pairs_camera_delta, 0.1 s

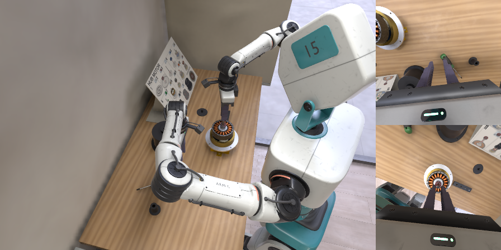R 156 -40 1142, 4 66 75, -1 -75 66, 16. L -28 119 1081, 4 66 75, -25 74 -63, 32. Base. Camera 1052, -4 -66 -75

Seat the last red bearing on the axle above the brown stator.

R: position x=+0 y=+2 z=+2 | L: position x=+0 y=+0 z=+0
